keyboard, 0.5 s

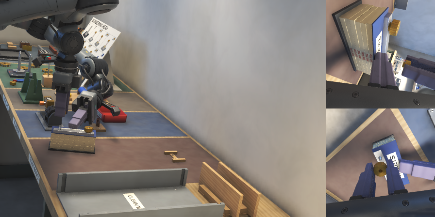R -231 456 1394, 0 100 0, 6 0 100, 24. L -197 510 1445, -24 33 -91, -8 -94 -32, 0. Base. Camera 577, 4 28 96, 99 -15 0

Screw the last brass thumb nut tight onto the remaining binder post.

R> d1 f26 s1 x24
